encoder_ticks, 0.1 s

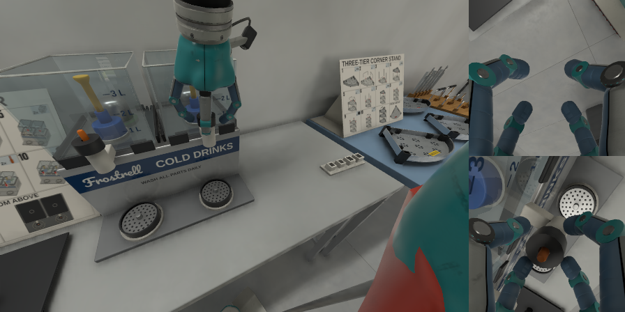R joints 87 54 -90 131 67 -79 -48, 380 -175 978, 30 -7 -95, -80 53 -29, 43, tips 0 -28 123, 28 0 124, 0 28 123, -28 0 123. L joints 93 105 -122 135 -99 56 -44, 271 428 943, 1 0 -100, 0 -100 0, 45, tips 0 30 123, 29 0 123, 0 -29 123, -29 0 123. Torso joints 502. Base. Head -38 40. Camera 143 -53 1106, 60 -47 -64, -62 -79 0
3037,2659,1021,3539,2816,1147,1500,43,0,-28,123,28,0,124,0,28,123,-28,0,123,3108,3242,659,3583,916,2689,1544,45,0,30,123,29,0,123,0,-29,123,-29,0,123,502,0,0,2048,1615,2502

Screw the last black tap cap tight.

3080,2656,976,3540,2826,1178,1218,43,0,-28,123,28,0,124,0,28,123,-28,0,123,3110,3244,660,3583,918,2691,1543,46,0,30,123,30,0,123,0,-30,123,-30,0,123,501,0,0,2048,1615,2503
